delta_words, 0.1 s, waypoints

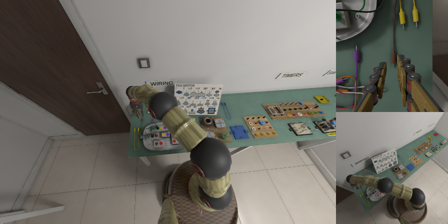R -236 830 522, 0 100 -3, -100 0 -3, 20. Base. Camera 931, 0 83 55, 100 0 0

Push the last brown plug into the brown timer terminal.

R down 17 away 2 tipaway 2 ccw 2 tipleft 1 B500501500
